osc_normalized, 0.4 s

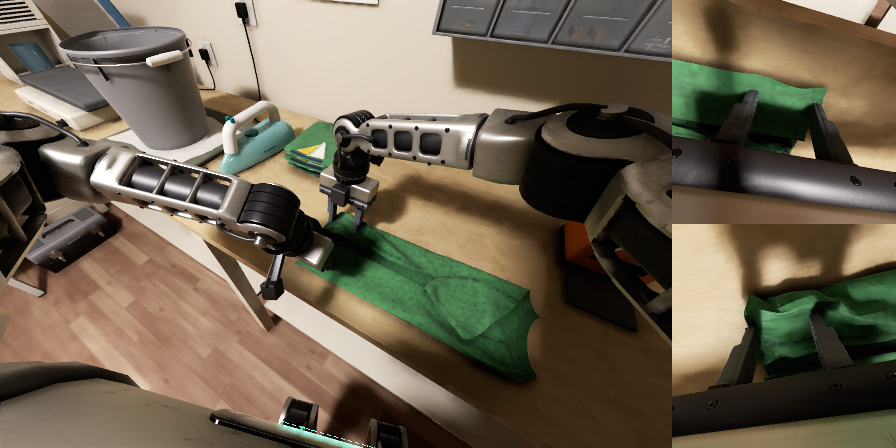R 473 72 20, -12 4 -99, -32 -95 0, 52. L 363 114 20, 32 -11 -94, 32 95 0, 52. Base. Head 12 49. Camera 116 16 427, 64 14 -76, 21 -98 0

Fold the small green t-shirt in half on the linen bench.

[-0.006, -0.001, -0.038, 0.000, 0.000, 0.000, 0.05, 0.005, 0.002, -0.012, 0.000, 0.000, 0.000, 0.06, 0.000, 0.000, 0.000, 0.000, 0.000]
